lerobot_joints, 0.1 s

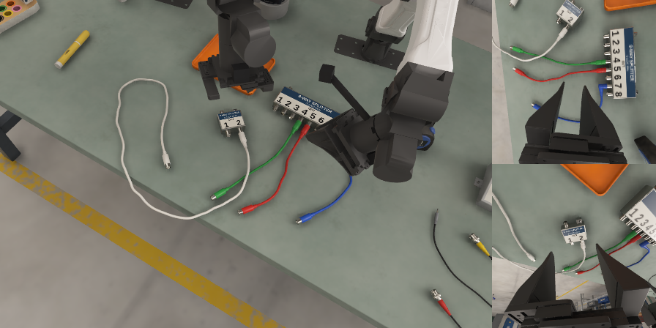R joints 45 39 57 70 93 11, 383 17 946, 21 12 -97, -54 84 -1, 72. L joints -4 31 77 77 62 56, 431 211 960, -4 -48 -88, -88 44 -20, 32. Camera 907 174 1621, -48 -9 -87, -31 95 7
{"right_j1.pos": 44.6, "right_j2.pos": 39.1, "right_j3.pos": 57.1, "right_j4.pos": 70.2, "right_j5.pos": 93.3, "right_j6.pos": 11.5, "right_grip.pos": 96, "left_j1.pos": -3.6, "left_j2.pos": 30.8, "left_j3.pos": 76.8, "left_j4.pos": 77.1, "left_j5.pos": 61.9, "left_j6.pos": 55.8, "left_grip.pos": 43}

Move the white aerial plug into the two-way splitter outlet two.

{"done": true}
